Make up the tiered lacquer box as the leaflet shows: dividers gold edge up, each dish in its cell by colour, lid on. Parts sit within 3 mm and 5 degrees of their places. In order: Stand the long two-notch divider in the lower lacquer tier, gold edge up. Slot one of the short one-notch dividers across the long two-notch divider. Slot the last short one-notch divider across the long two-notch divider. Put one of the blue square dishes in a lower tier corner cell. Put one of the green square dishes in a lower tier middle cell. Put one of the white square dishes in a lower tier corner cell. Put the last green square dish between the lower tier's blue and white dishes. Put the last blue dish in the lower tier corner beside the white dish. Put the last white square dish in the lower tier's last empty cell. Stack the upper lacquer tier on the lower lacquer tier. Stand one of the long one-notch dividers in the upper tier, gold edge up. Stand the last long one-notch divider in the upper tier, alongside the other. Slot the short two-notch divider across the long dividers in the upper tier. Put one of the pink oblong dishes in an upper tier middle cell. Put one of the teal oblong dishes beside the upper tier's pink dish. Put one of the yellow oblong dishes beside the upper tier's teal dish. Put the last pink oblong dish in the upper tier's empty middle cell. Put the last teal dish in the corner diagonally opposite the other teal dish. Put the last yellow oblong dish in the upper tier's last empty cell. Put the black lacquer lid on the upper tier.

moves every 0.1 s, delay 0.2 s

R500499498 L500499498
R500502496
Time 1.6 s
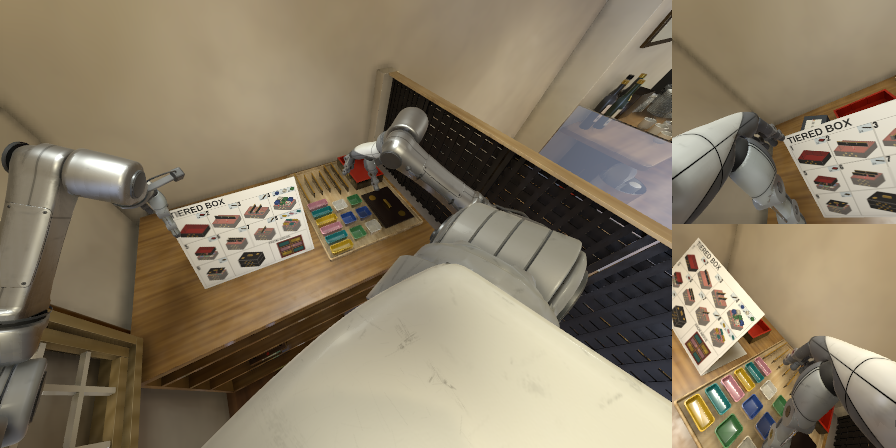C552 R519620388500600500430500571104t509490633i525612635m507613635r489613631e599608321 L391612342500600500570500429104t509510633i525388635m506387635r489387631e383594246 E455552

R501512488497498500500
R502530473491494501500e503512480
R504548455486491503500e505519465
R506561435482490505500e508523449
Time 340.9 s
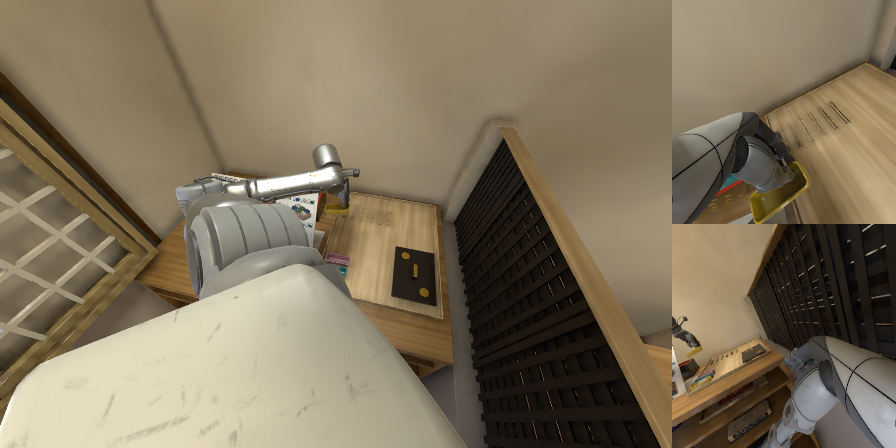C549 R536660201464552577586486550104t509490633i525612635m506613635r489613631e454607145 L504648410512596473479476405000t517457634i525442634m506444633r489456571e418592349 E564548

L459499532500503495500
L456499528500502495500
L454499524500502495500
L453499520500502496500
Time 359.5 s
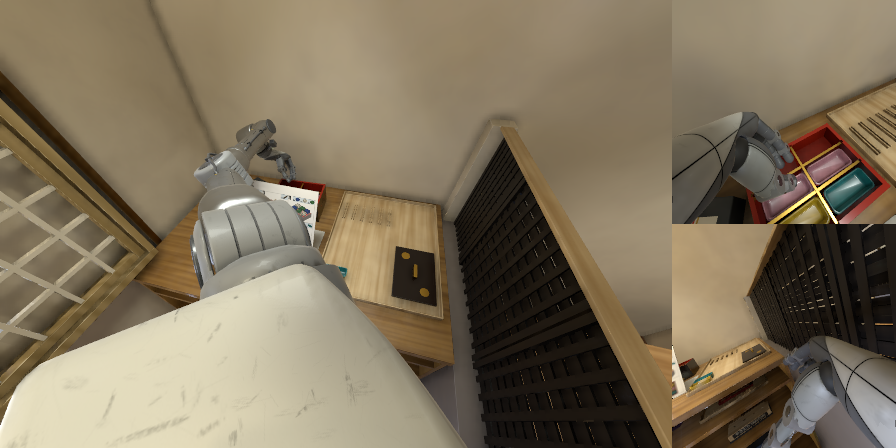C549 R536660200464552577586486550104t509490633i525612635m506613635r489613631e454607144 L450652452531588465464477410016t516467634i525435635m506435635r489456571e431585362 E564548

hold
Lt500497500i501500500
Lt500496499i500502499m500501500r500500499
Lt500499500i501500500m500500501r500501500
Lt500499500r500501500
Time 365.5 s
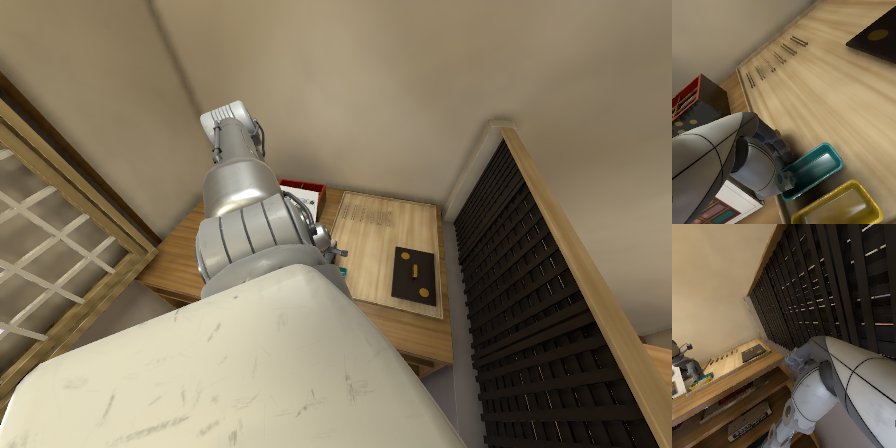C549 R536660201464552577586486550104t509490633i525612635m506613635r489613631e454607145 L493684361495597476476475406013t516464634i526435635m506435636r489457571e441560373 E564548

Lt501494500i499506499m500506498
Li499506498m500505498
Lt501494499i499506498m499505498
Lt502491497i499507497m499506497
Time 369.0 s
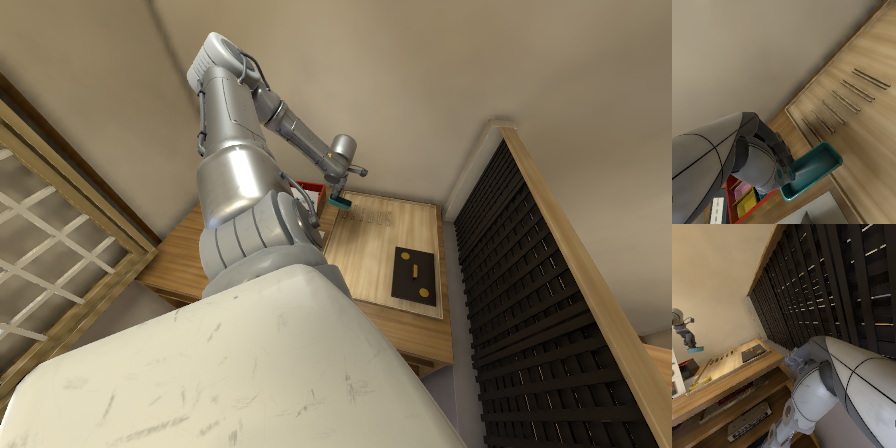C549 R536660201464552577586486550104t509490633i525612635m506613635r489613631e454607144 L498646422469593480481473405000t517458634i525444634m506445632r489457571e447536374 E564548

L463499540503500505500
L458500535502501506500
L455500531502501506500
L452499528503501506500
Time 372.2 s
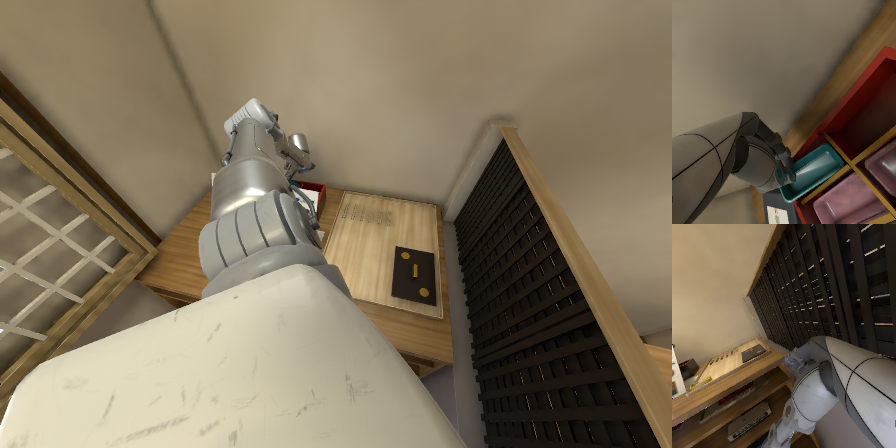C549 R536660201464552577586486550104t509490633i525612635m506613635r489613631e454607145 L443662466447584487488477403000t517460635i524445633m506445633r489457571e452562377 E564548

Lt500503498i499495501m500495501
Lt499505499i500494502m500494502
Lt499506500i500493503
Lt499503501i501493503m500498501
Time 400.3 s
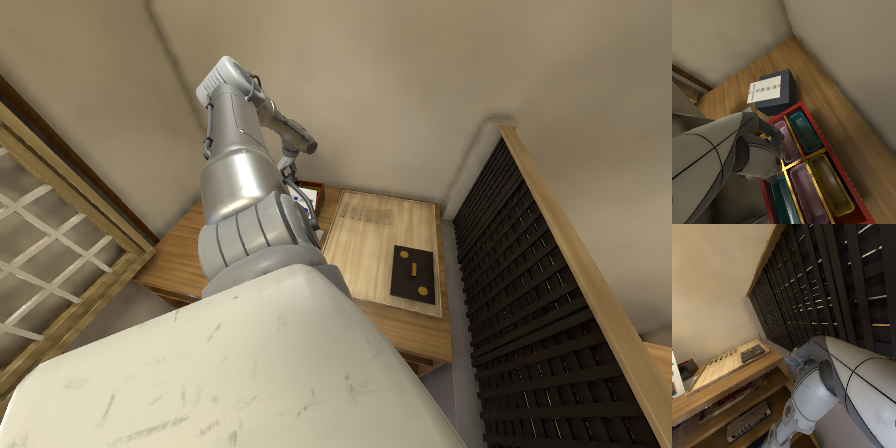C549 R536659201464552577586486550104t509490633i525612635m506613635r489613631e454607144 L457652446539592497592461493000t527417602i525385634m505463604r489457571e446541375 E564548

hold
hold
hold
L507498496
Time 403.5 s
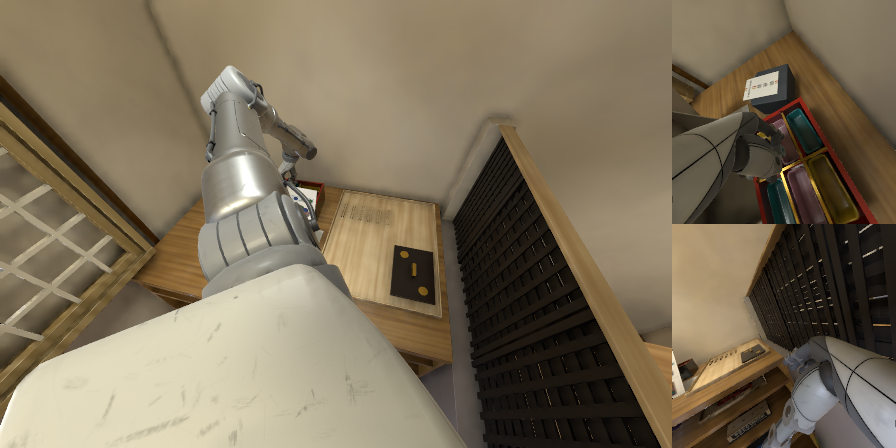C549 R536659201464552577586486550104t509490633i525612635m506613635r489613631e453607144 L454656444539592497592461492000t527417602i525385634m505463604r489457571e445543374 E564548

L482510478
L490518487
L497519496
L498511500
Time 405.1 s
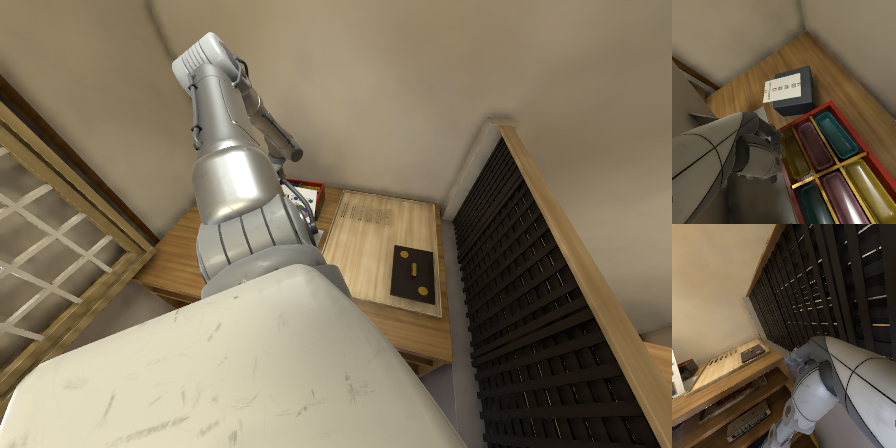C549 R536659201464552577586486550104t509490633i525612635m506613635r489613631e454607145 L446652436539592497592461493000t527417602i525385634m505463604r489457571e442532372 E564548

L501499499
hold
L502498498
L511499496
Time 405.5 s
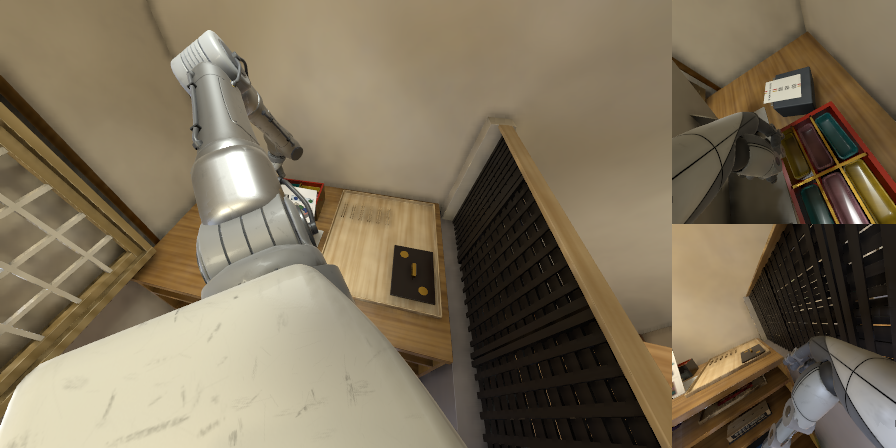C549 R536659201464552577586486550104t509490633i525612635m506613635r489613631e454607144 L446652436539592497592461493000t527417602i525385634m505463604r489457571e442532371 E564548

L521499495
L529499493
L534499491
L537499491
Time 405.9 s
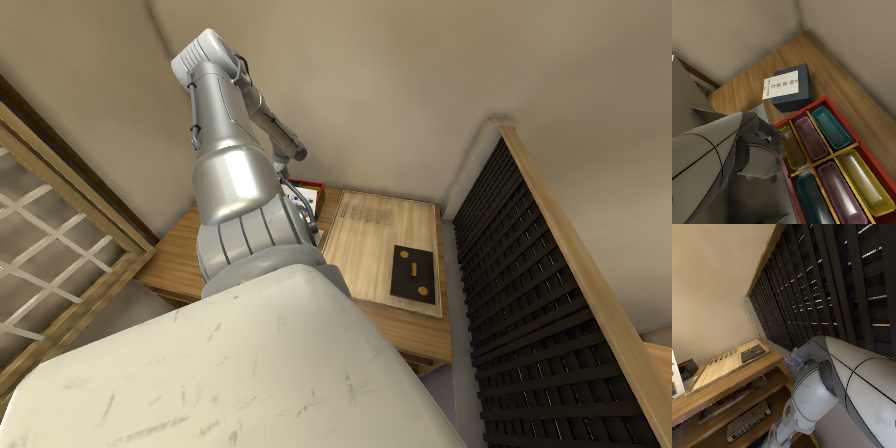C549 R536659201464552577586486550104t509490633i525612635m506613635r489613631e454607144 L454652434539592497592461493000t527417602i525385634m505463604r489457571e442532372 E564548

L536499491
L532499493
L525500494
L515506495
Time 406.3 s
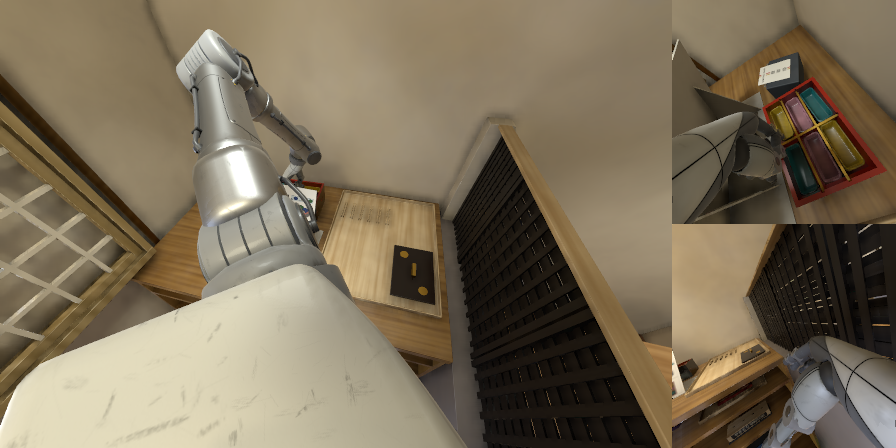C549 R536659201464552577586486550104t509490633i525612635m506613635r489613631e453607144 L469652431539592497592461493000t527417602i525385634m505463604r489457571e444533373 E564548

L506513497
L500517499
L499518500
L500516499
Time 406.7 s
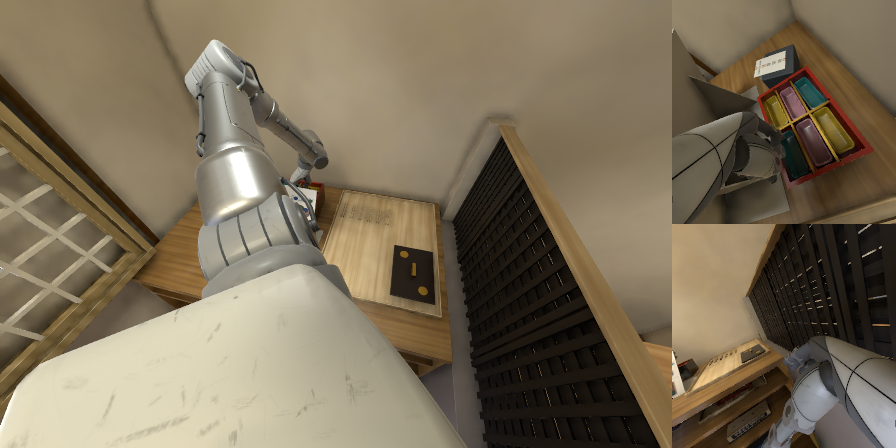C549 R536659201464552577586486550104t509490633i525612635m506613635r489613631e453607144 L472657430539592497592461493000t527417602i525385634m505463604r489457571e444538374 E564548

L500512498e504509503
L497506499
L495500501
L495499500
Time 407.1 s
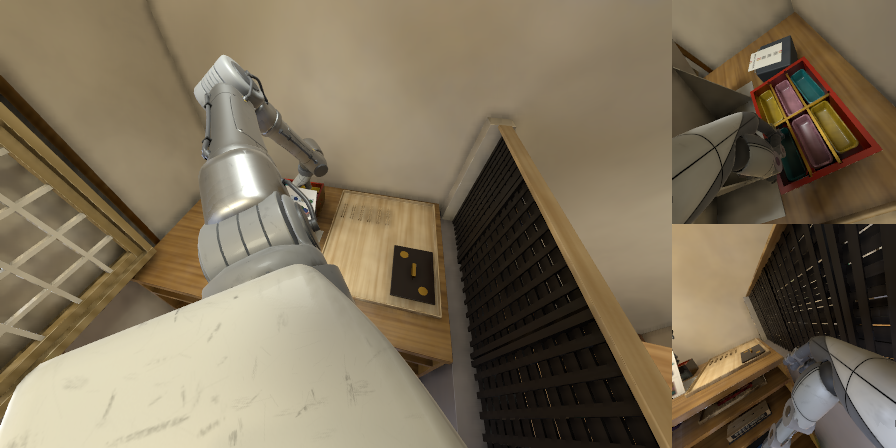C549 R536660201464552577586486550104t509490633i525612635m506613635r489613631e454607144 L472663430539592497592461493000t527417602i525385634m505463604r489457571e446542375 E564548

hold
L501499498
L503497498
L503490500
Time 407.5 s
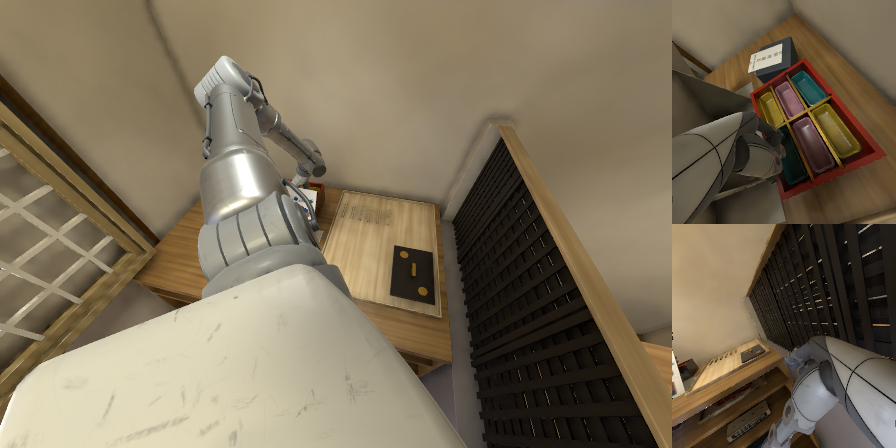C549 R536660201464552577586486550104t509490633i525612635m506613635r489613631e454607144 L471663430539592497592461493000t527417602i525386634m505463604r489457571e446542375 E564548

L504482502
L511481509
L519484517
L526490524
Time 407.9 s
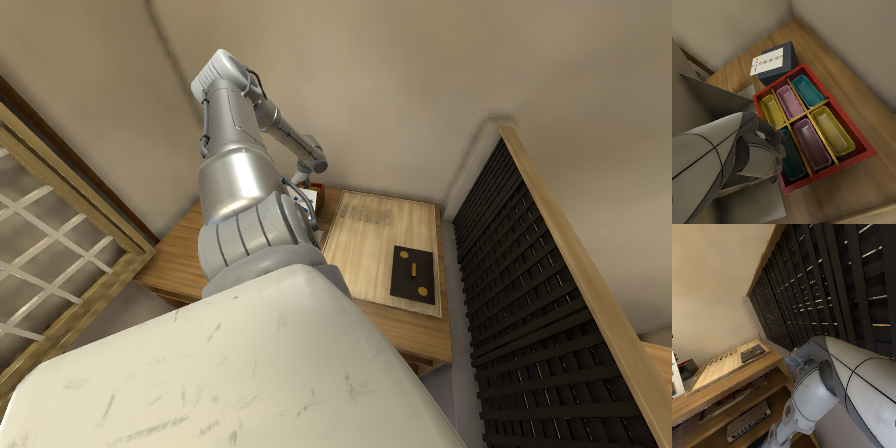C549 R536660201464552577586486550104t509490633i525612635m506613635r489613631e454607145 L473657432539592497592461493000t527417602i525385634m505463604r489457571e446539375 E564548

L530496528
L530501527
L527504524
L521509518
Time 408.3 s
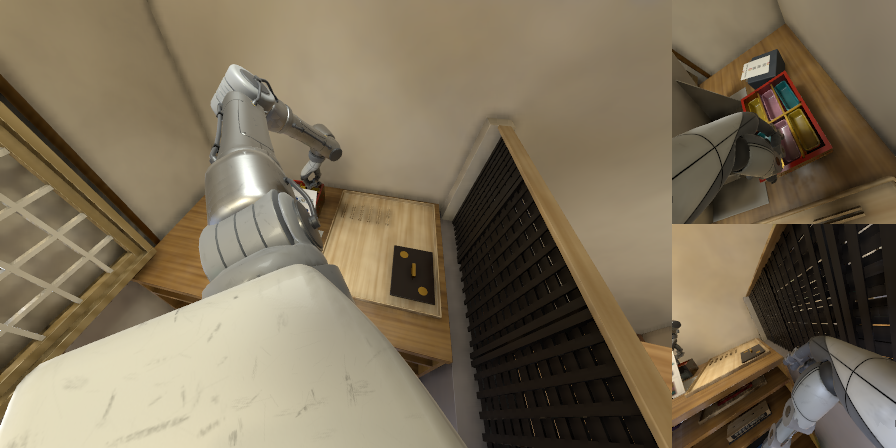C549 R536659201464552577586486550104t509490633i525612635m506613635r489613631e454607144 L485655443539592496592461493000t527417602i525385634m505463604r489457571e453549378 E564548

L514513512
L507515506
L502515501
L502509498
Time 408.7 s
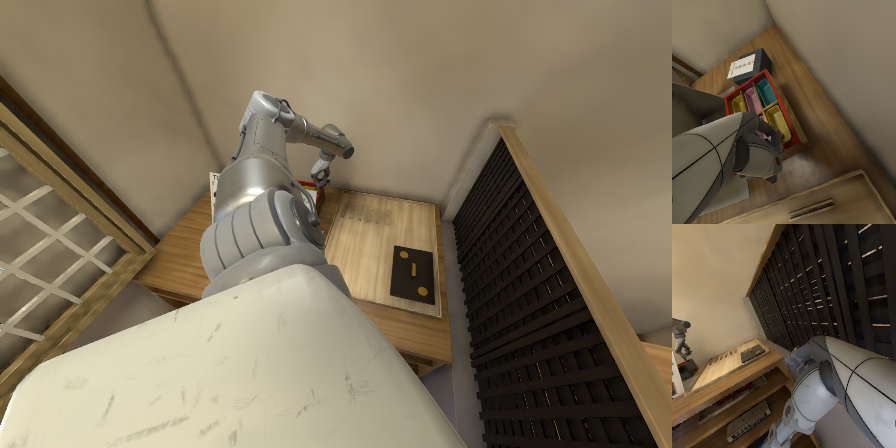C549 R536660201464552577586486550104t509490633i525612635m506613635r489613631e453607144 L492661449539592496592461493000t527417602i525385634m505463604r489457571e461560379 E564548

L505502497
hold
L502499498
L500499499
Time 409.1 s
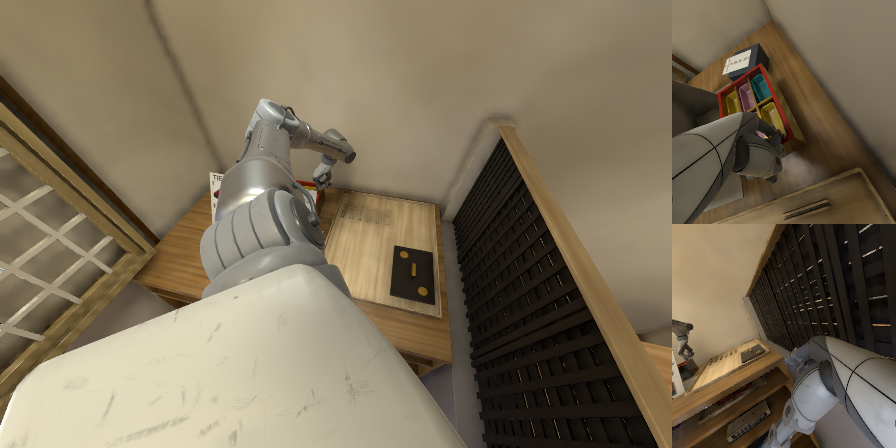C549 R536660201464552577586486550104t509490633i525612635m506613635r489613631e454607144 L493664449539592497592461493000t527417602i525385634m505463604r489457571e462562379 E564548

L498497499
L498488499
L499479499
L499474499
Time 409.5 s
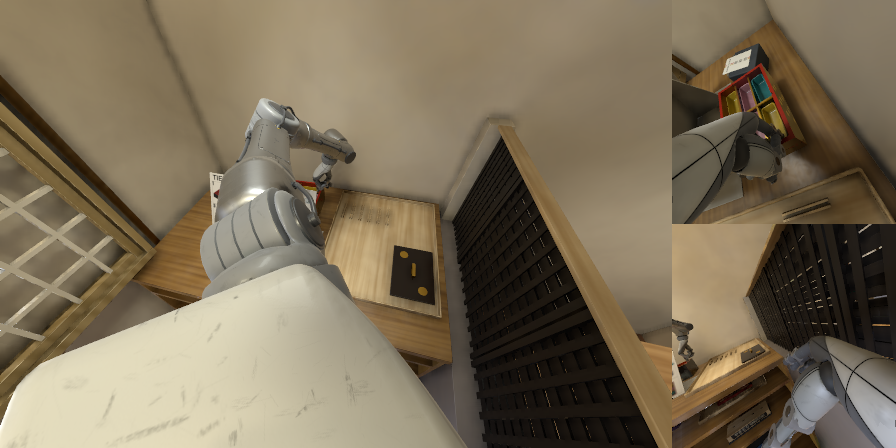C549 R536660201464552577586486550104t509490633i525612635m506613635r489613631e453607144 L493662449539592497592461493000t527417602i525385634m505463604r489457571e461561379 E564548

L500472497
L501476488
L502481478
L503486467
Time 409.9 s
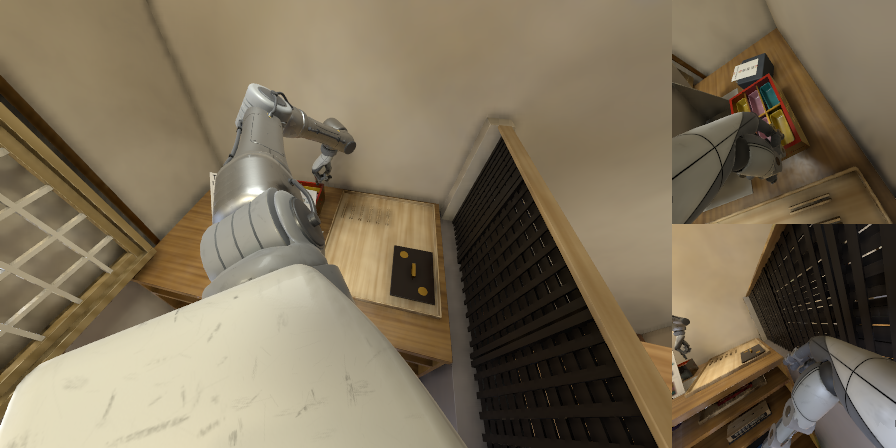C549 R536660201464552577586486550104t509490633i525612635m506613635r489613631e453607144 L493651447539592497592461493000t527417602i525385634m505463604r489457571e457552379 E564548

L504490459
L504493457
L503495461
L502497476
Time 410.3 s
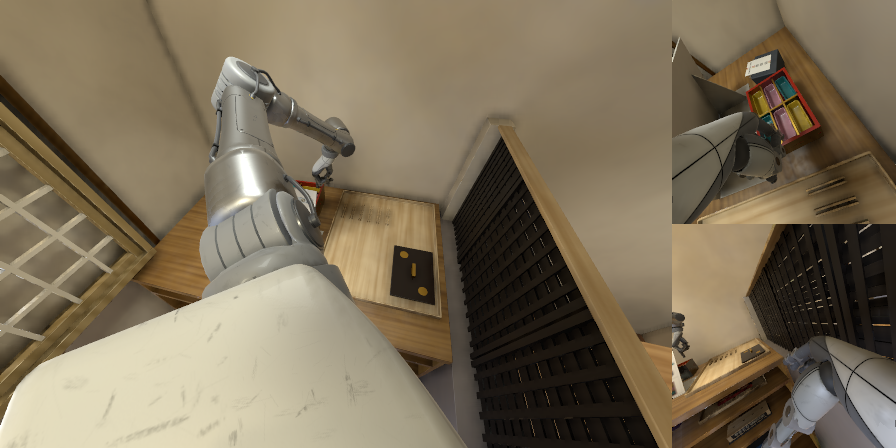C549 R536660201464552577586486550104t509490633i525612635m506613635r489613631e454607144 L495647432539592498592461492000t527417602i525385634m505463604r489457571e450540376 E564548

L501499491
hold
hold
hold
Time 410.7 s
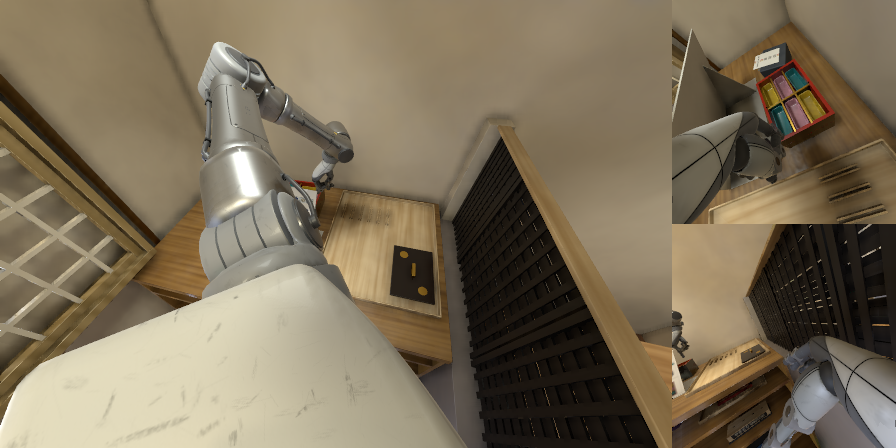C549 R536660201464552577586486550104t509490633i525612635m506613635r489613631e454607145 L495646426539592497592461493000t527417602i525385634m505463604r489457571e448537375 E564548

hold
L501497486
L502496476
L502497482
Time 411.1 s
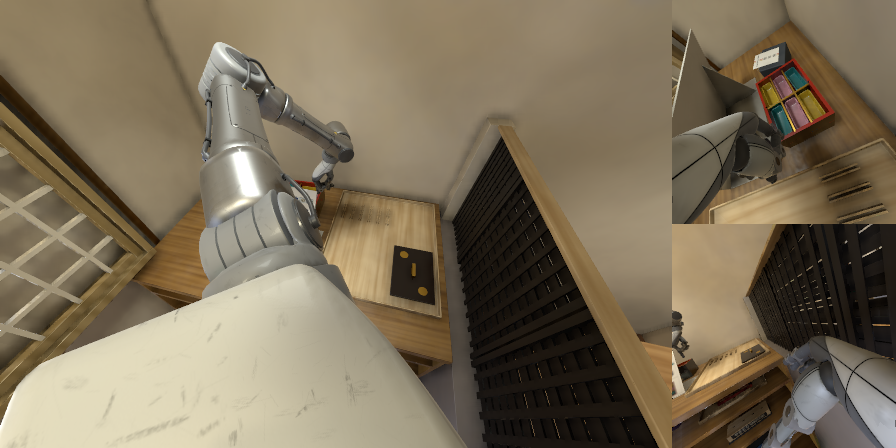C549 R536660201464552577586486550104t509490633i525612635m506613635r489613631e454607144 L495646424539592497592461493000t527417602i525385634m505463604r489457571e448536375 E564548

hold
hold
hold
hold
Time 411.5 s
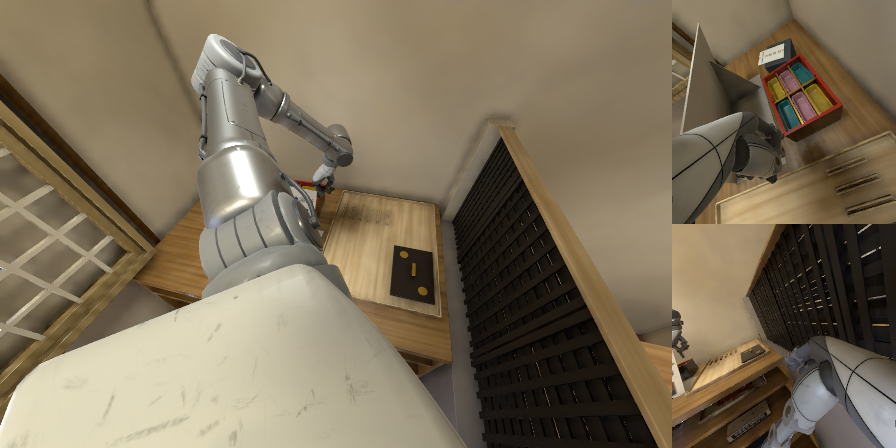C549 R536660201464552577586486550104t509490633i525612635m506613635r489613631e454607145 L496646420539592497592461493000t527417602i525385634m505463604r489457571e447534374 E564548

L495502509500503501500
L490505520500506502500
L487508530501509503500e509514506
L485510536501512504500e510517506
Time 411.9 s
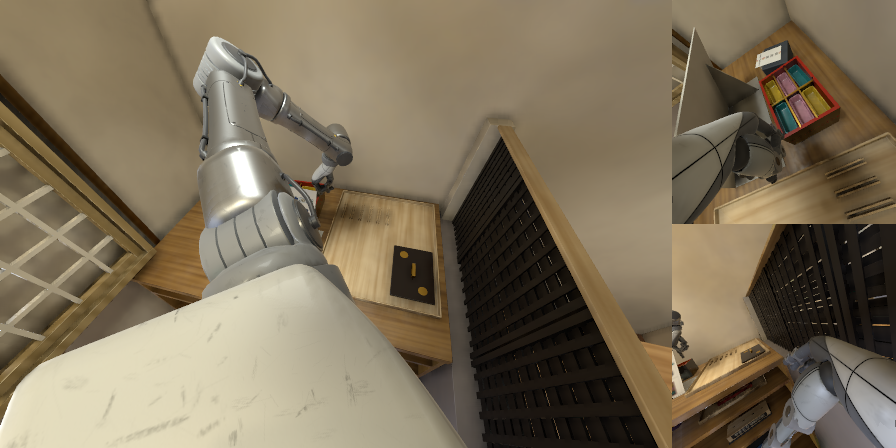C549 R536660201464552577586486550104t509490633i525612635m506613635r489613631e454607145 L494647424538593495592462489000t527417602i525385634m505463604r489457571e448537375 E564548

L485510537501513505500
L484510535502512505500
L486508531503511504500
L488508525503508503500
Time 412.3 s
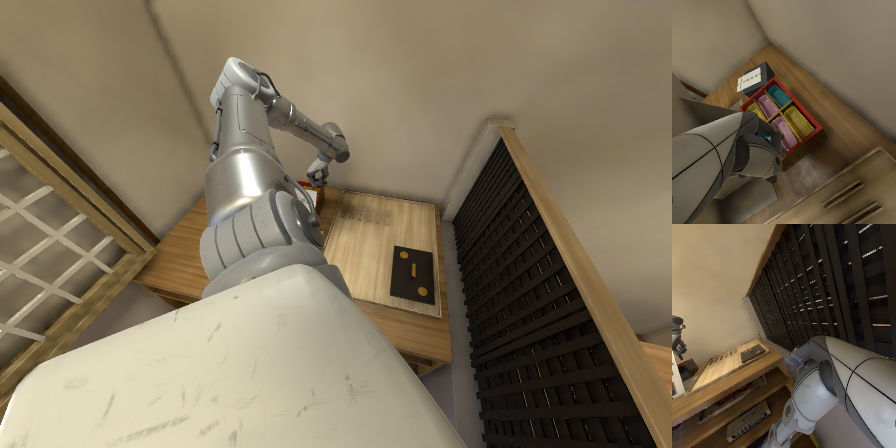C549 R536660201464552577586486550104t509490633i525612635m506613635r489613631e454607144 L488652438531594489591467474000t527417602i525385634m505463604r489457571e451543377 E564548

L493510514502504502500
L497514504
L499517500501500500500
L500518499
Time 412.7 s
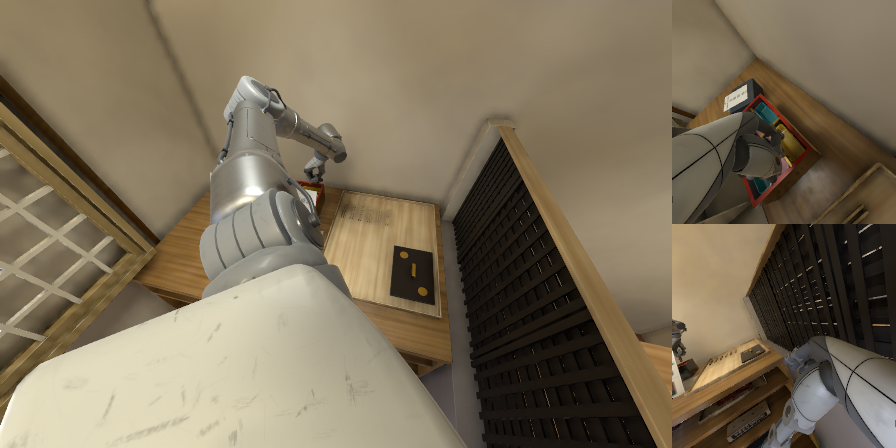C549 R536660201464552577586486550104t509490633i525612635m506613635r489613631e454607144 L484658447527596488589471464000t527417602i525385634m505463604r489457571e455553378 E564548

L500515498
L500512499
L501506502
L502501504
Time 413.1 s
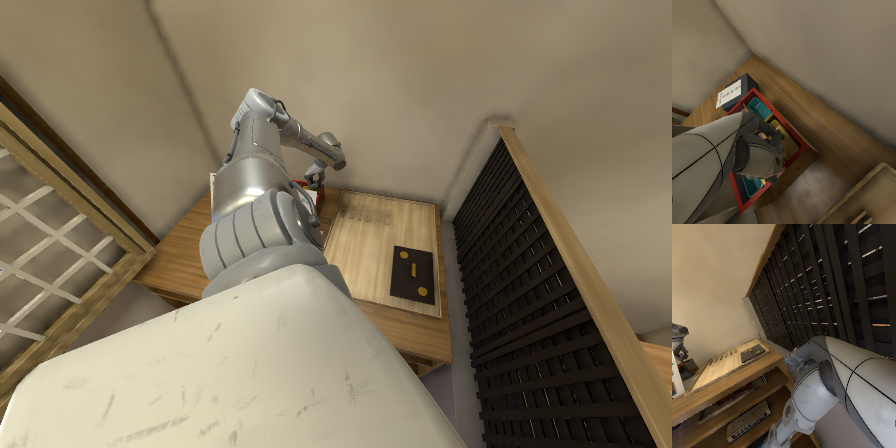C549 R536660201464552577586486550104t509490633i525612635m506613635r489613631e454607144 L484665447527596488589471464000t527417602i525385634m505463604r489457571e456558378 E564548

L501498503
L501499501
L500499498
L497499497
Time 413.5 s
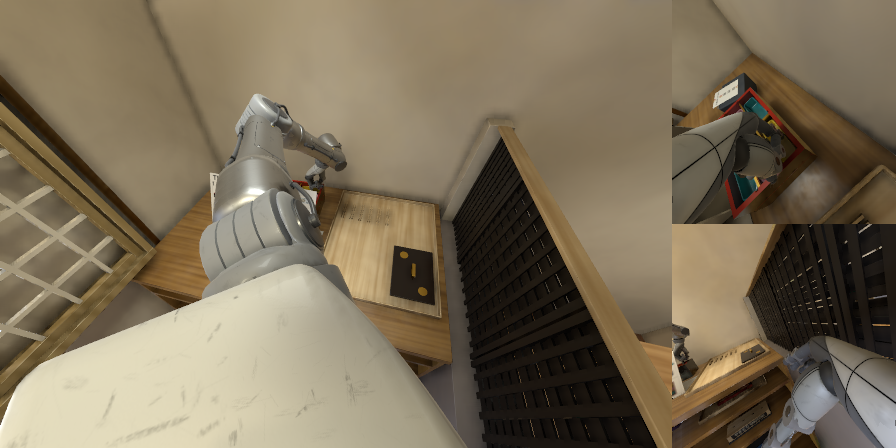C549 R536660201464552577586486550104t509490633i525612635m506613635r489613631e454607144 L484665449527596489589471464000t527417602i525385634m505463604r489457571e458560379 E564548

L483498498
L472498499
L476498499
L488498500
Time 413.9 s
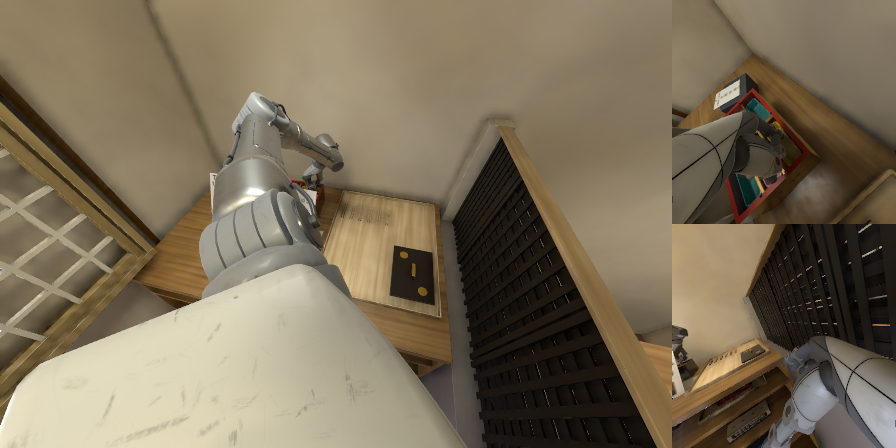C549 R536660201464552577586486550104t509490633i525612635m506613635r489613631e453607144 L477665449527596489589471464000t527417602i525385634m505463604r489457571e454558378 E564548

L496499499
L499499499
L501499499
L502497499
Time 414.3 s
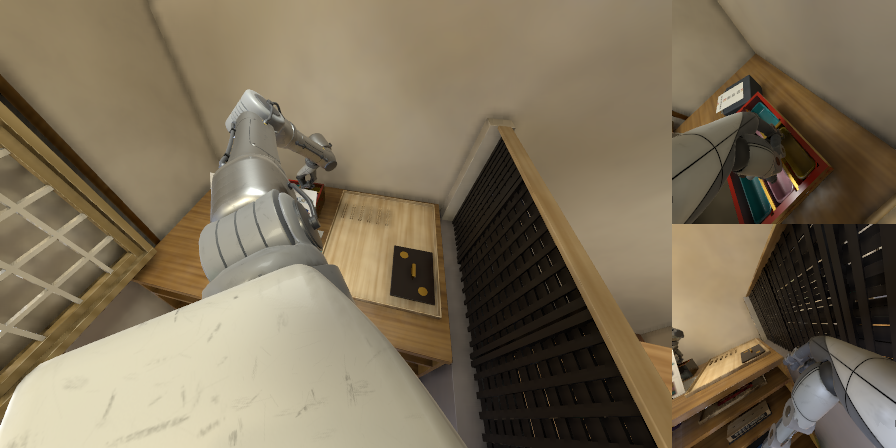C549 R536660201464552577586486550104t509490633i525612635m506613635r489613631e454607144 L474665449527596489588470464000t527417602i525385634m505463604r489457571e453558378 E564548

L502489498
L501480498
L500474499
L500473499
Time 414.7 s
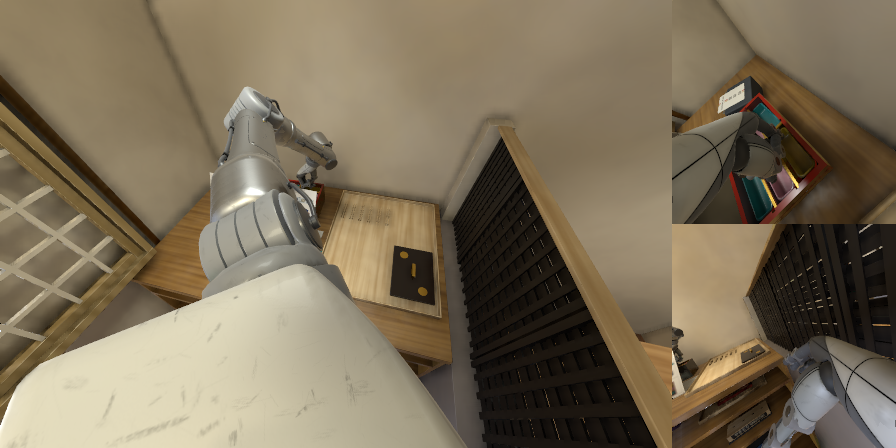C549 R536660201464552577586486550104t509490633i525612635m506613635r489613631e454607144 L475661449527596489589471464000t527417602i525385634m505463604r489457571e453554377 E564548

L500475499
L500479499
L500481499
L500482499
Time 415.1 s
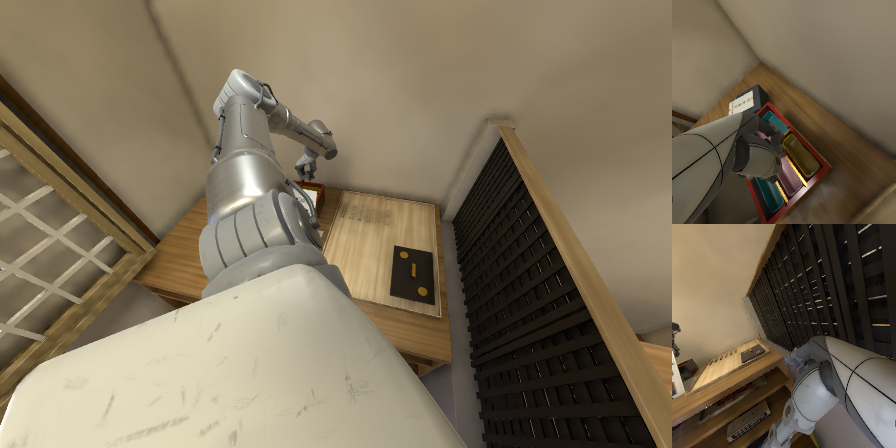C549 R536660201464552577586486550104t509490633i525612635m506613635r489613631e454607144 L475651449527596489589471464000t527417602i525385634m505463604r489457571e450547377 E564548

L500488498
hold
L500499499
hold
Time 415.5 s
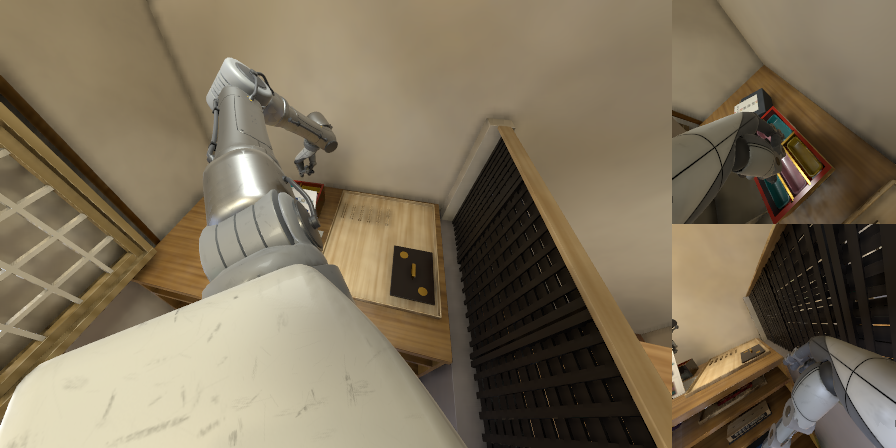C549 R536660201464552577586486550104t509490633i525612635m506613635r489613631e454607144 L475646449527596489589471464000t527417602i525385634m505463604r489457571e449543376 E564548

hold
hold
L501488499501501502500
L502476499502501504500
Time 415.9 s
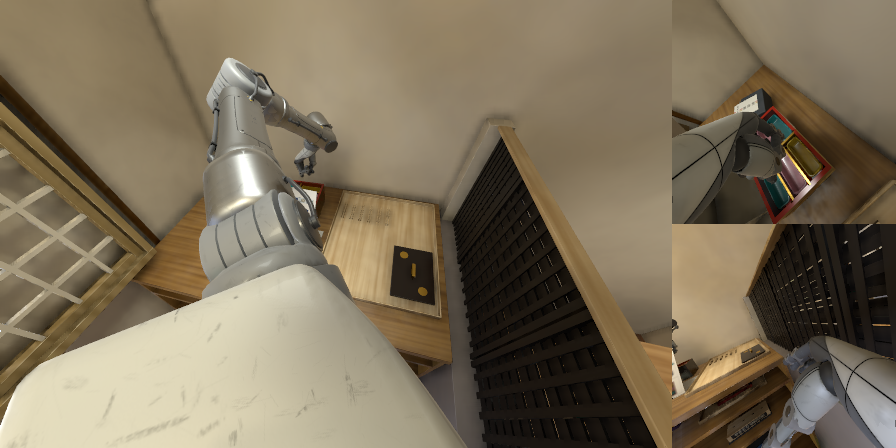C549 R536660201464552577586486550104t509490633i525612635m506613635r489613631e454607144 L475646449527596489589471464000t527417602i525385634m505463604r489457571e449543376 E564548

L504467500503502506500
L507464503503503508500
L513464509504503509500
L520468515504503509500
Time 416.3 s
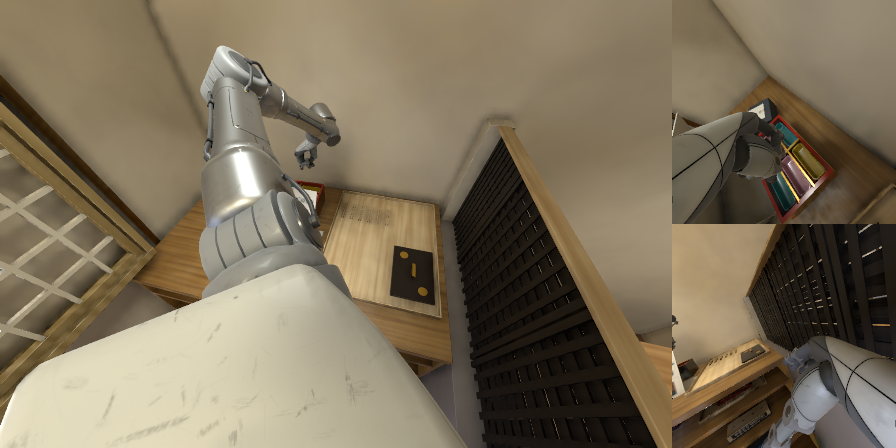C549 R536660201464552577586486550104t509490633i525612635m506613635r489613631e454607144 L476634450518598492590480460000t527417602i525385634m505463604r489457571e449537375 E564548

L525481520504503509500
L527493522504502508500e529528512
L525503519503502507500e531527510
L519506514503502506500
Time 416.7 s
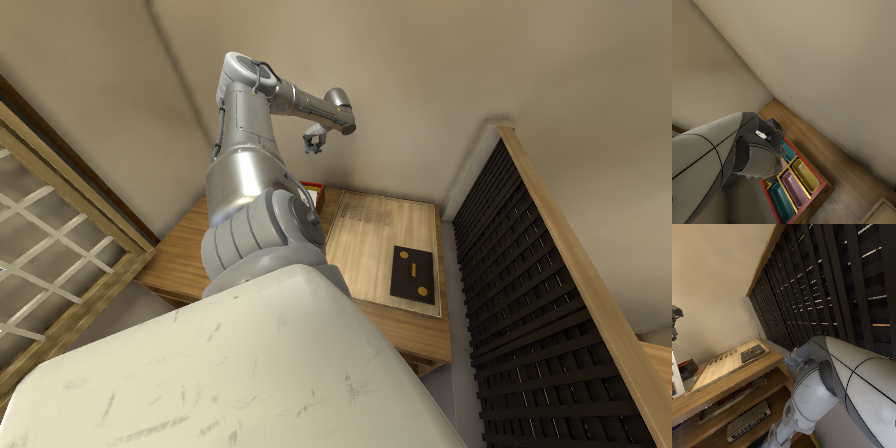C549 R536660201464552577586486550104t509490633i525612635m506613635r489613631e454607145 L485625458505600497590494456000t527417602i525385634m505463604r489457571e457544379 E564548

L510504506
hold
L499499498
hold
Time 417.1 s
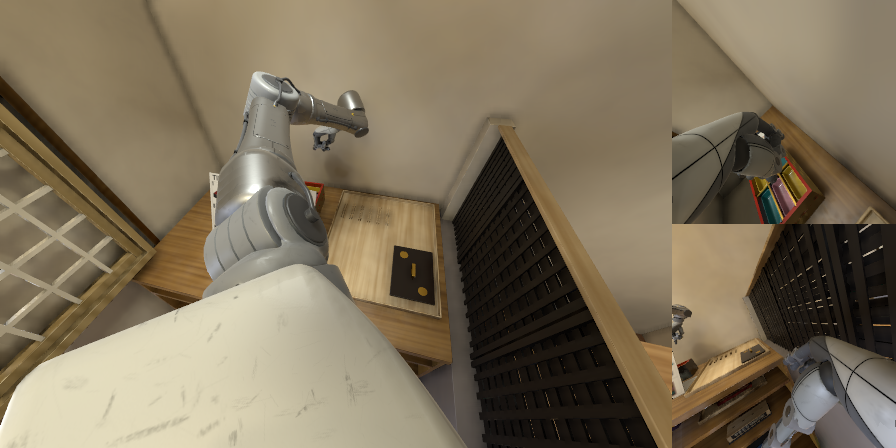C549 R536660201464552577586486550104t509490633i525612635m506613635r489613631e453607144 L490627462500600499589500454000t527417602i525385634m505463604r489457571e463549380 E564548

hold
hold
L500499499
L500499499
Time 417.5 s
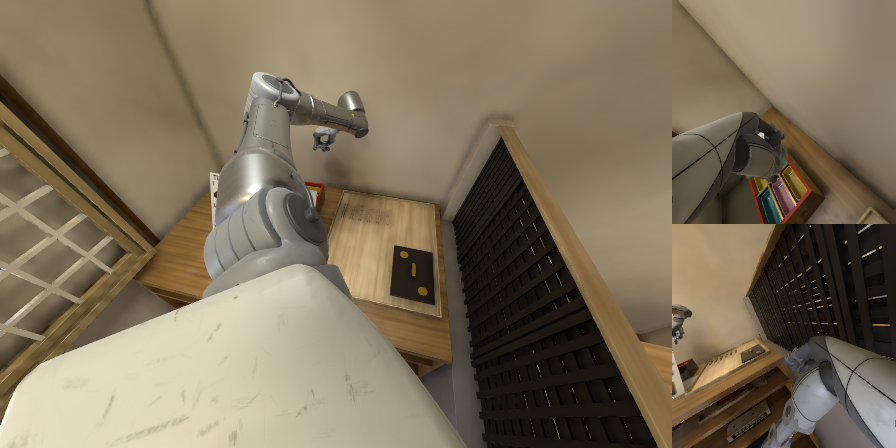C549 R536660201464552577586486550104t509490633i525612635m506613635r489613631e453607144 L490627463500600500589500454000t527417602i525385634m505463604r489457571e464550380 E564548

L499499499
hold
hold
hold
Re500500501 Le499505500
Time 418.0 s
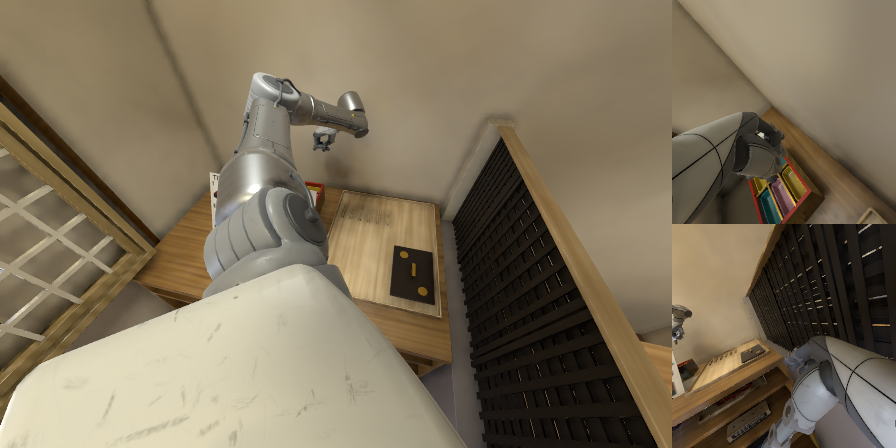C549 R536660201464552577586486550104t509490633i525612635m506613635r489613631e454607144 L490627463500600500589500454000t527417602i525385634m505463604r489457571e464550380 E564548

Re500500501 Le496514499
L500499499e496520499
Le496524498
Le496527497
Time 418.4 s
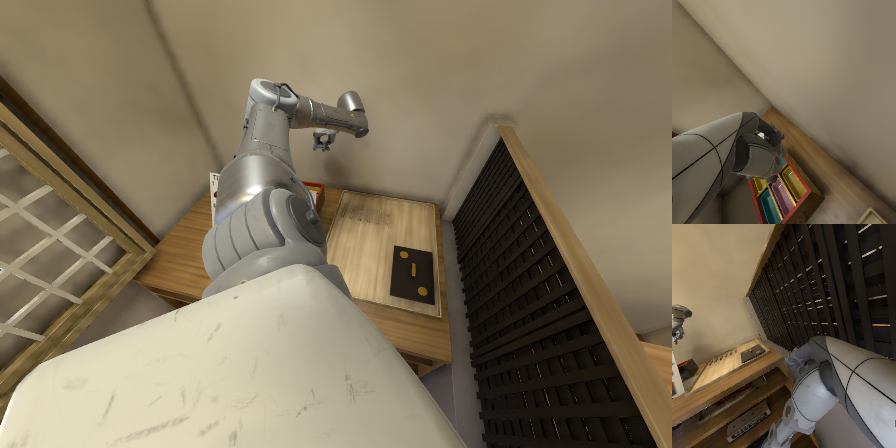C549 R536660201464552577586486550104t509490633i525612635m506613635r489613631e453607144 L490627463500600500589500454000t527417602i525385634m505463604r489457571e462554380 E564548

L500499498e497528496
Le500530496
Le503532495
Le507533495
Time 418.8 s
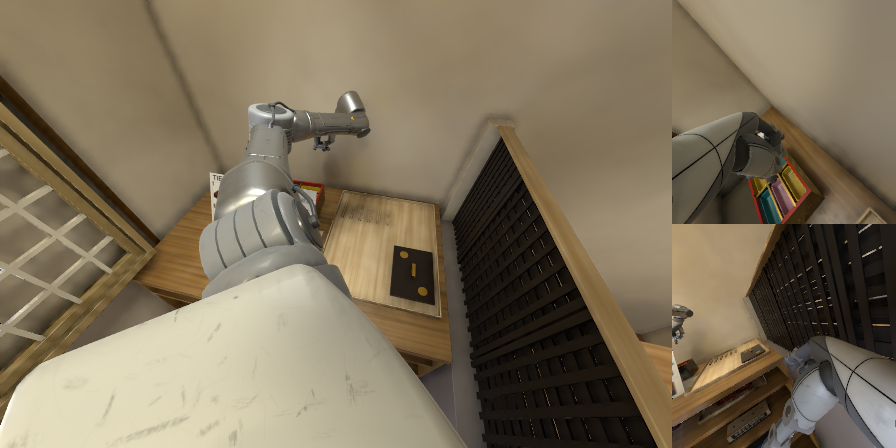C549 R536660201464552577586486550104t509490633i525612635m506613635r489613631e454607144 L490627463500600500589500454000t527417602i525385634m505463604r489457571e461566378 E564548

Le510532494
Le513531494
Le516530493
Le519529493
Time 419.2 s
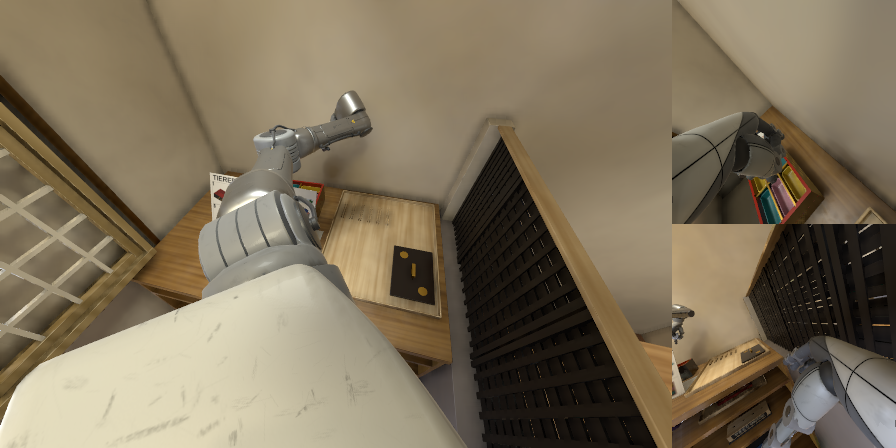C549 R536660201464552577586486550104t509490633i525612635m506613635r489613631e454607144 L490627463501600500589499455000t527417602i525385634m505463604r489457571e464580376 E564548

Le521525493
Le516516495
L501499499
hold
